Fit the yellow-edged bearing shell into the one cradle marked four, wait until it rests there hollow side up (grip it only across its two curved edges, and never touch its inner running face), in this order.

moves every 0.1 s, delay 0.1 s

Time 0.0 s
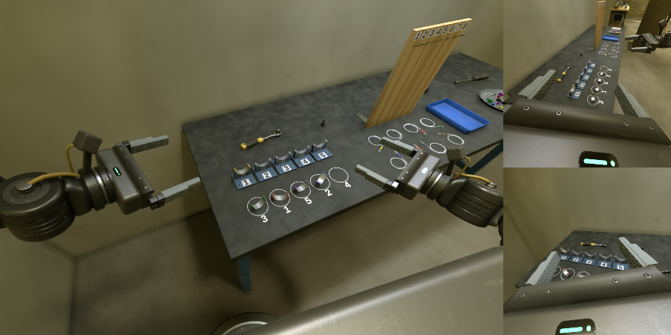C550 R575601347432511573572486568110e624622241 L465581323570528565562520424110e360586263

hold
B500500497
B500500489
B500500477
R501500500 B500500464
R502500499 L502500500 B500500453
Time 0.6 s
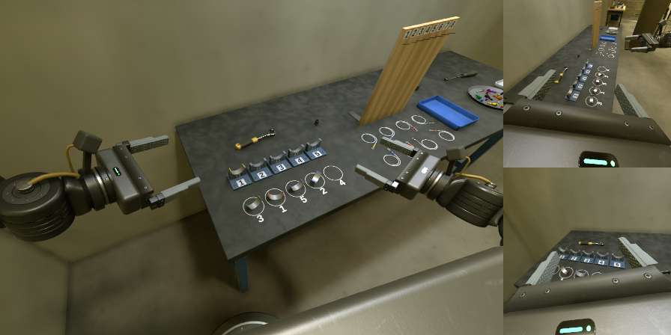C550 R575601347432511573572486568110e624622242 L465581323570528565562520424110e360586261

B500500444
B500500436
B500500430
R501500500 B500500424
L501500500 B500500420
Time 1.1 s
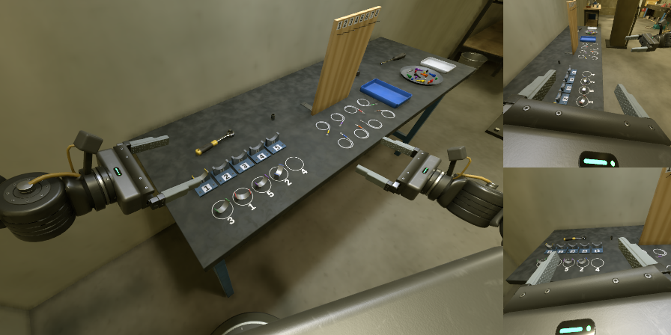C550 R576601346432511573572486568110e623622244 L466582323570528565562520424110e359586259

B500500417
B500500418
R500500499 L500499500 B500500419
B500500423
B500500429
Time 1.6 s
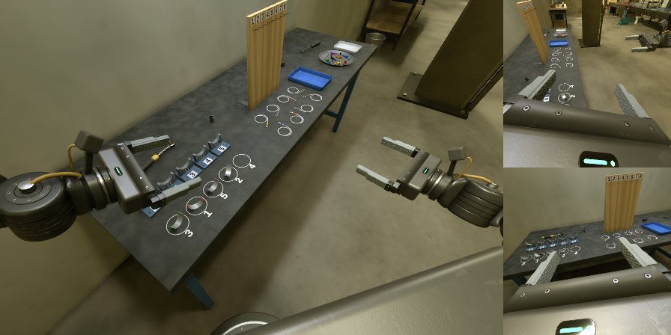C550 R576601346432511573572486568110e623622244 L466581323570528565562520424110e359586260

B500500436
R499500500 B500500444
L499500499 B500500453
B500500463
R499499500 B500500476
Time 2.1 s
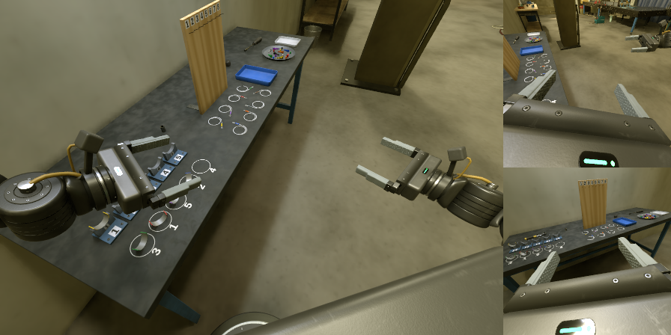C550 R576601346432511573572486568110e623622242 L466581323570528565562520424110e360586262

R498499501 L498500500 B500500487
hold
hold
R499500500
hold
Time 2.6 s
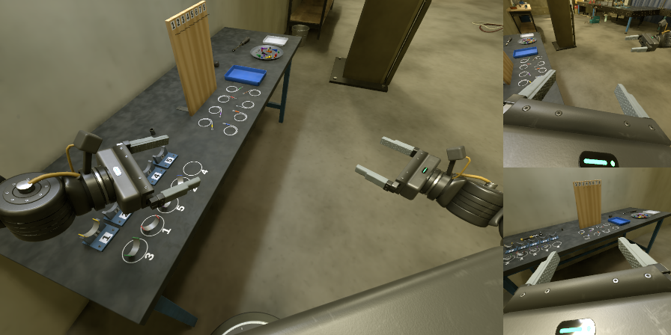C550 R575601347432511573572486568110e624622241 L466581323570528565562520424110e360586263

hold
L498501500500500500460
L490507500498498501460
L479514499495496502460
L466522498492493503460
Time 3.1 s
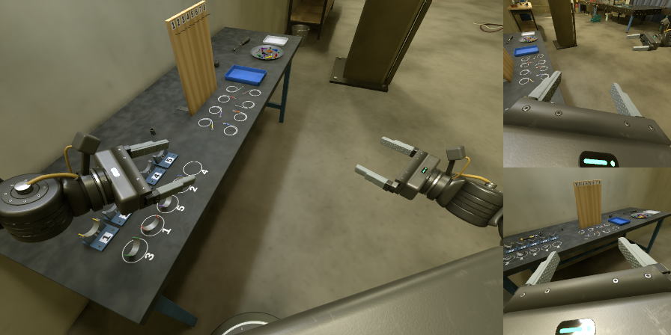C550 R575601347432511573572486568110e624622241 L463583323569530566563519425084e359586262

L457527498491492503471
L451532499489490503500
L448535498488490504500
L447535498488489504500
L447535498488489504500
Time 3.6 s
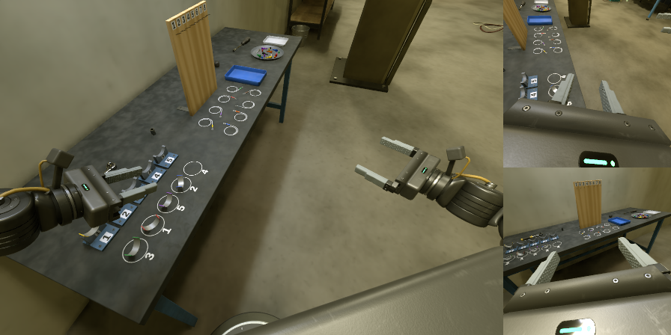C550 R575601347432511573572486568110e624622241 L440598323556546569573510433048e351582245

L447536498488489504500
L447536497488490505500
L447537497488490505500
L447537497488490505500
L448538497488489504500
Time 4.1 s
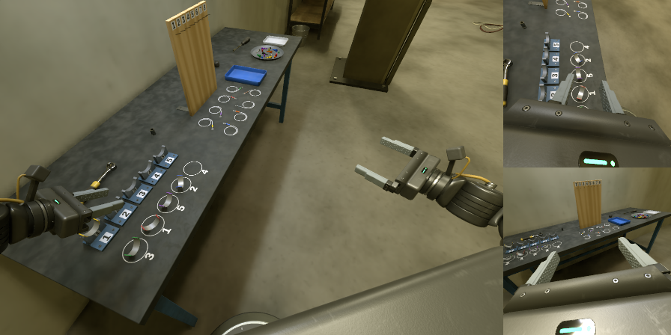C550 R575601347432511573572486568110e624622241 L411618321539565566585503447048e345577228

L449538497488489504500
L451539496488489504500e499496495
L454538496489490504500
L460534497491492504500
L467530497494495503500
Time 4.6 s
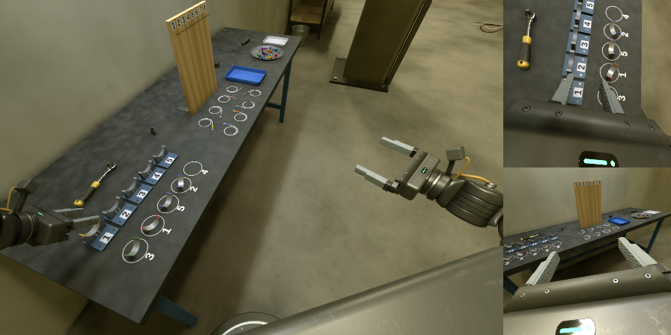C550 R575601347432511573572486568110e624622241 L389636320525578558592500461048e344576225

L475523498
L482517499499499501500
L490509499
hold
hold
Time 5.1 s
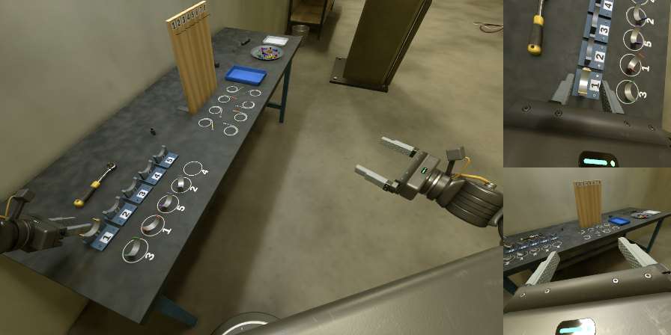C550 R575601347432511573572486568110e624622241 L379645319521581555593500464048e345577223

hold
hold
L501509504500499500492
L503518508
L504525511
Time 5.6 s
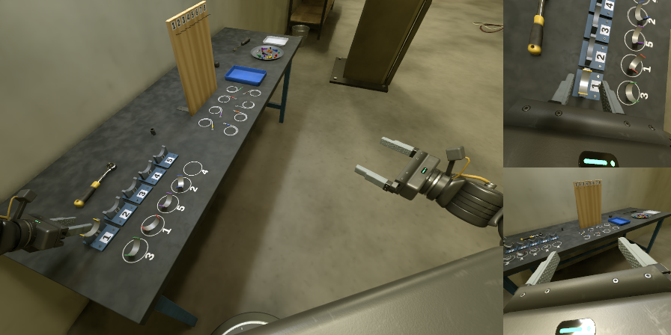C550 R575601347432511573572486568110e624622241 L380648321521581555594500465040e346580225

L504525512
L503522510
L502518507
L502513505
L501509503
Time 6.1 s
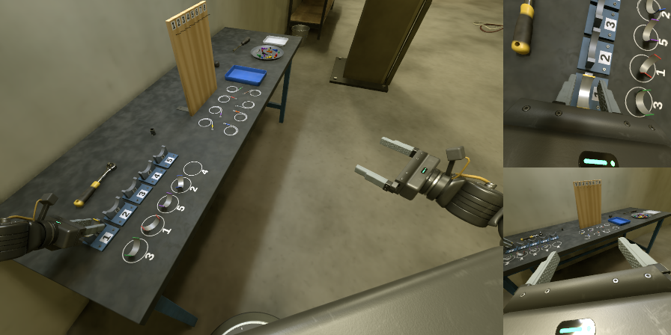C550 R575601347432511573572486568110e624622241 L381658325521581555594500465040e348586229

L501504502
L500501501
hold
L500500500500500500477
hold
hold
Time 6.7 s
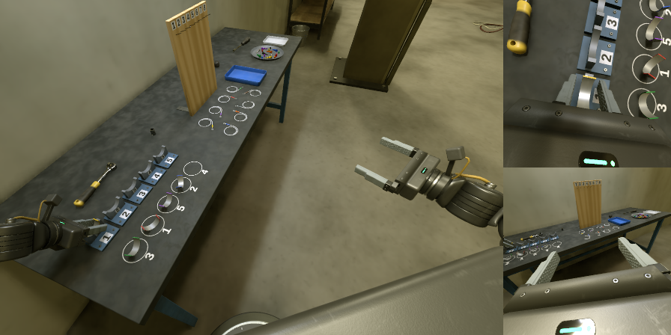C550 R575601347432511573572486568110e624622241 L381659326521581556594500465036e349587230

hold
hold
hold
L500491500500500500497
L500481501
L501470505
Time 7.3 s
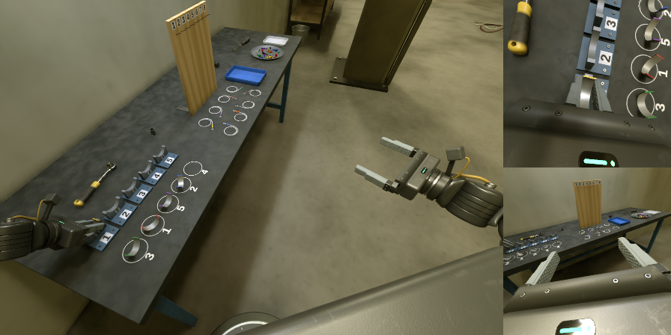C550 R575601347432511573572486568110e624622241 L381656326520580556594500465020e348586229

L505467512
L510472528
L516484543
L519495552
L519500553
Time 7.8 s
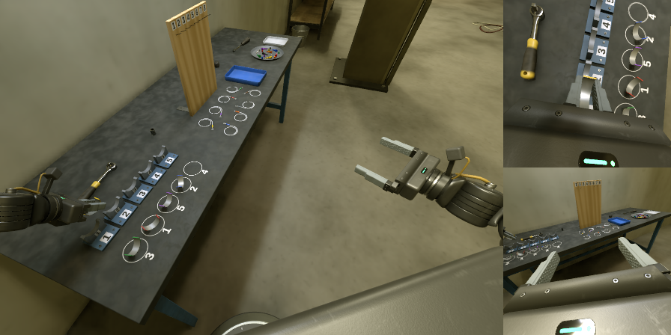C550 R575601347432511573572486568110e624622241 L386645338521581555594500465020e350585240

L520502553
L520502552
L520501553
L519501553
L518502551
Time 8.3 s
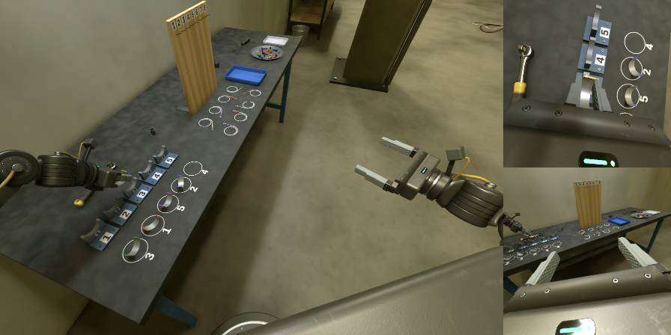C550 R575601347432511573572486568110e624622241 L396646365521581555594500465020e363588265

L517504548
L514509540
L511516530
L506519517
L502517508
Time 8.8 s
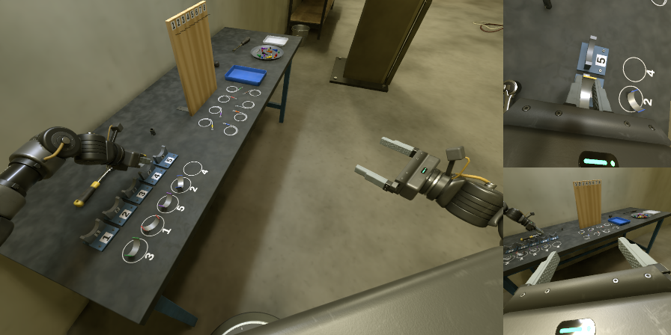C550 R575602347432511573572486568110e624622241 L404651385521581555594500465020e379586285

L499511502
hold
hold
hold
L499503499
L499507498
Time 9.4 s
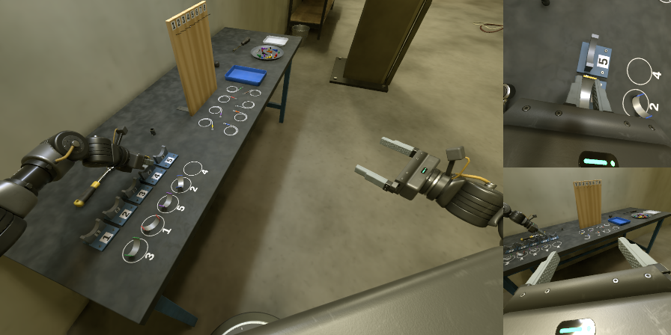C550 R575601347432511573572486568110e624622241 L404654386521581556594500465020e383588287

L499509498
L500508499
L500507500
L501505500
L500504500
